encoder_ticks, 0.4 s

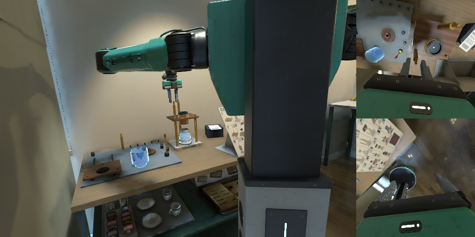R joints 123 69 -107 116 -73 98 -134, 479 -368 472, 0 0 -100, 0 -100 0, 110. L joints 94 68 -96 110 90 -86 73, 534 380 321, 1 0 -100, 52 -86 1, 28. Torso joints 741. Base. Camera -578 164 461, 96 17 -22, 16 -98 -7
3451,2835,832,3363,1213,3163,522,110,3118,2819,950,3298,3071,1067,2880,28,741,0,0,2048

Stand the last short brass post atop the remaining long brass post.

3449,2835,831,3364,1211,3161,522,110,3159,2842,959,3263,3100,1024,2821,34,743,0,0,2048
